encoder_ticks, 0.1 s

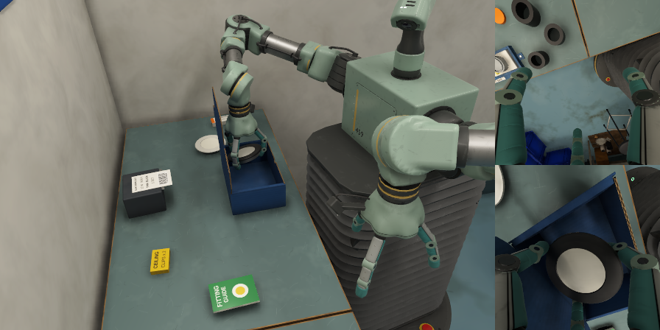R joints 112 53 -111 131 -110 95 116, 373 -236 89, -1 0 -100, -34 94 0, 90, tips 0 -56 147, 44 24 146, -45 26 146. L joints -7 122 23 125 -87 100 -80, 320 356 236, 0 0 -100, 0 -100 0, 142, tips 0 82 147, 71 -41 147, -71 -41 147. Torso joints 216. Base. Camera 669 717 796, -24 -76 -60, -93 35 -7
3327,2652,786,3533,795,3130,3363,90,0,-56,147,44,24,146,-45,26,146,1971,3434,2313,3468,1061,3188,1143,142,0,82,147,71,-41,147,-71,-41,147,216,0,0,2048

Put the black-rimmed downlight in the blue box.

3258,2649,759,3539,730,3078,3406,87,0,-55,147,43,24,146,-43,25,146,1972,3435,2313,3467,1062,3190,1142,142,0,82,147,71,-41,147,-71,-41,147,215,0,0,2048
